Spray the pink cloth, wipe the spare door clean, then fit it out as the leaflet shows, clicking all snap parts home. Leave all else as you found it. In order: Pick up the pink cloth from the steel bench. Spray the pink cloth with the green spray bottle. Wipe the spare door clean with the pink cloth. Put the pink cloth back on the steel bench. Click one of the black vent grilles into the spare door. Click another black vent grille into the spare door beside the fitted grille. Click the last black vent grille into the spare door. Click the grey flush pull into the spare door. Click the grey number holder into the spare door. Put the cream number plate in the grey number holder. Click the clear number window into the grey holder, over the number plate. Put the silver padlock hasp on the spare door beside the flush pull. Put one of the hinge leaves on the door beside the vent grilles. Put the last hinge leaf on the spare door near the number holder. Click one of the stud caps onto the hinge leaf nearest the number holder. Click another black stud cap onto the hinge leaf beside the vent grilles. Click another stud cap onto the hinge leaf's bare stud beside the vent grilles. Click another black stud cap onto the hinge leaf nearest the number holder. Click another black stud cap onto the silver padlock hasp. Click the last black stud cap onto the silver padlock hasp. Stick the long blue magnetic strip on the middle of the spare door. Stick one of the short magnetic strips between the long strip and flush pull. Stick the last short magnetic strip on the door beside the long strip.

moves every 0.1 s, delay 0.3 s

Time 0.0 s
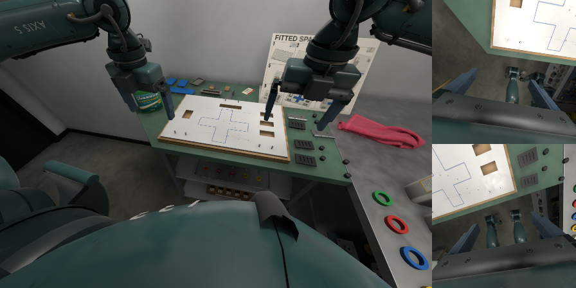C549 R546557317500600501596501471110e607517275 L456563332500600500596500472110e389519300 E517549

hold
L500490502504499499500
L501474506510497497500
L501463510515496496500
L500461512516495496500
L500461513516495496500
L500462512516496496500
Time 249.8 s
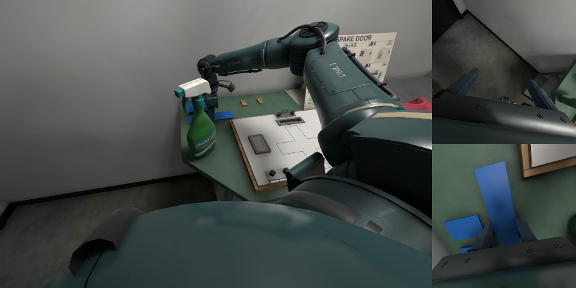C549 R493604381500600500520500402049e553526342 L387529271470588536577500564105e378511187 E469549

R529471484e536482491
R541475479e547483486
R545481477
R547486476
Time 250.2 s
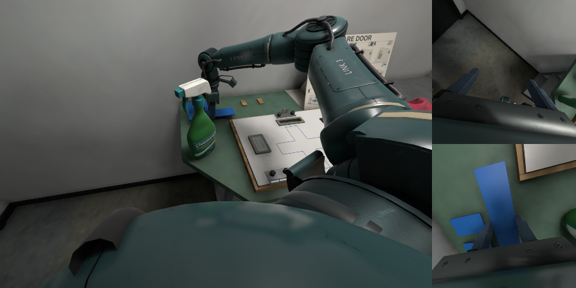C549 R496598380500600500520500402049e557523341 L387529271470588536577500564105e378511187 E469549

R547488475
R548490474e551515474
R548491475e549522471
R549492476e545524468
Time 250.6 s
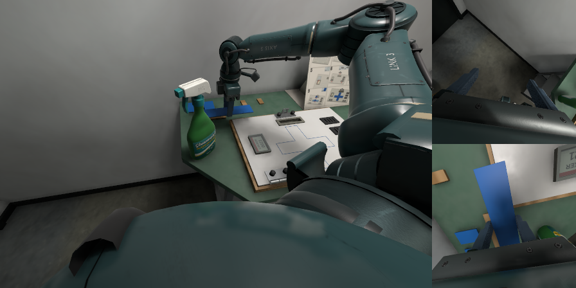C549 R514589371500600501520501402049e578519334 L387529271470588536577500564105e378511187 E469549

R549493476e542525464
R549495475e538529461
R549496474
R549497474
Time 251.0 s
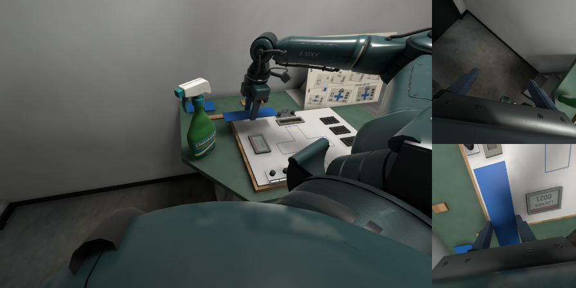C549 R534584360500600501520501402049e599527322 L387529271470588536577500564105e378511187 E469549

R549498474499500500500
R549500475e518529454
R549504475e515518452
R547511476e514506449
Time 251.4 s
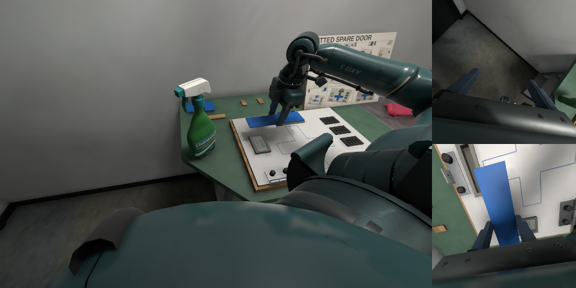C549 R557582348500600501520501402049e616544299 L387529271470588536577500564105e378511187 E469549

R541517479e512497451
R526518487e507496467
R510514495
R501508500
